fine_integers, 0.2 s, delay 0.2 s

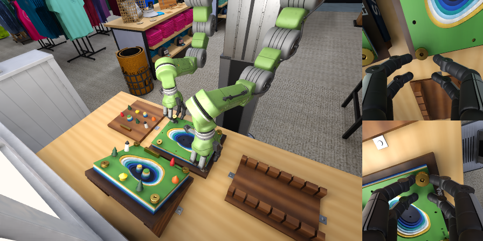R 438 -139 67, 2 7 -100, -97 26 0, 18, tips 18 -17 147, 18 17 146, -18 16 147, -18 -16 147. L 590 102 88, 1 7 -100, -98 21 0, 34, tips 19 25 146, 18 -25 146, -18 -25 147, -18 25 147. Base. Camera 873 235 622, -55 -44 -71, -54 83 -10
43840,-13940,6678,-18778,24467,687,1816,1834,-1698,14713,1842,1717,14581,-1842,1582,14665,-1842,-1583,14661,59004,10174,8800,-19366,24076,660,3375,1892,2454,14622,1842,-2521,14649,-1842,-2473,14667,-1842,2474,14665,0,0,0

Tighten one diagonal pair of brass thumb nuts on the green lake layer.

43842,-13940,6597,-18781,24465,708,1663,1833,-1678,14603,1842,1560,14641,-1842,1609,14662,-1842,-1610,14658,59131,10054,7178,-19283,24174,678,3365,1901,2497,14625,1842,-2571,14636,-1842,-2431,14621,-1842,2419,14605,0,0,-3
